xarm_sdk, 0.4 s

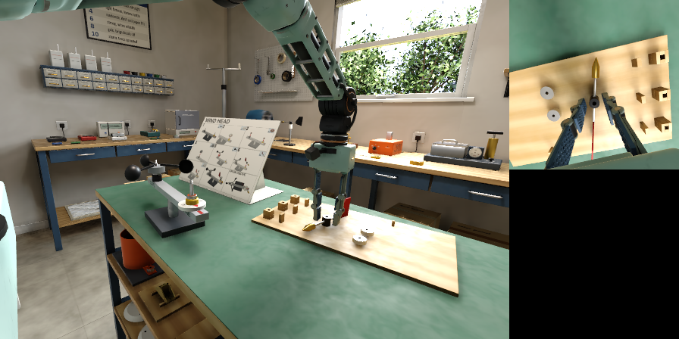R 669 35 39, -1 -1 -100, -19 98 -1, 38. Base. Camera 122 -257 294, 68 70 -23, 72 -69 2
arm.set_servo_cartesian([668.8, 34.7, 39.4, -179.6, -0.5, -169.1])
arm.set_gripper_position(234)
base.move(0.0, 0.0, 0.0)

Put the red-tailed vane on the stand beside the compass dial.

arm.set_servo_cartesian([668.7, 34.7, 37.1, -179.6, -0.5, -169.1])
arm.set_gripper_position(61)
